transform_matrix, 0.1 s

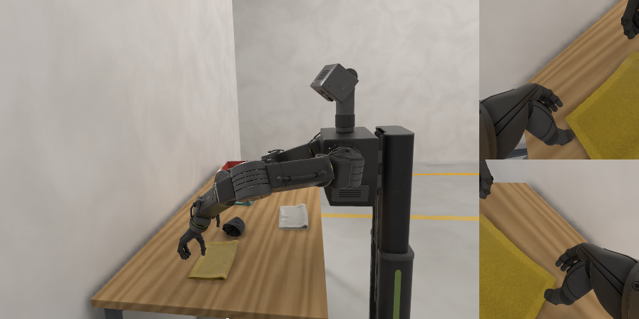R 575 -58 96, -16 8 -98, 98 11 -15, 43, tips 13 12 104, 18 67 105, 3 67 105, -11 68 102, -24 70 91. L 570 170 95, -17 -10 -98, -98 11 16, 43, tips 13 -11 104, 18 -68 105, 3 -67 105, -10 -68 102, -23 -70 92. Base. Camera 182 1235 676, 19 -96 -22, -98 -18 -6
right matrix: -0.101 0.982 -0.160 0.575 0.991 0.114 0.077 -0.058 0.094 -0.151 -0.984 0.096; gripper: 0.043; thumb: 0.013 0.012 0.104; index: 0.018 0.067 0.105; middle: 0.003 0.067 0.105; ring: -0.011 0.068 0.102; little: -0.024 0.070 0.091
left matrix: -0.089 -0.982 -0.167 0.570 -0.990 0.107 -0.097 0.170 0.113 0.157 -0.981 0.095; gripper: 0.043; thumb: 0.013 -0.011 0.104; index: 0.018 -0.068 0.105; middle: 0.003 -0.067 0.105; ring: -0.010 -0.068 0.102; little: -0.023 -0.070 0.092
base: 0.000 0.000 0.000

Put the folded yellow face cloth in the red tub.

right matrix: -0.064 0.996 -0.063 0.540 0.997 0.067 0.048 -0.054 0.052 -0.060 -0.997 0.096; ring: -0.011 0.067 0.102
left matrix: -0.052 -0.997 -0.055 0.536 -0.996 0.056 -0.063 0.159 0.066 0.052 -0.996 0.095; gripper: 0.044; index: 0.018 -0.067 0.105
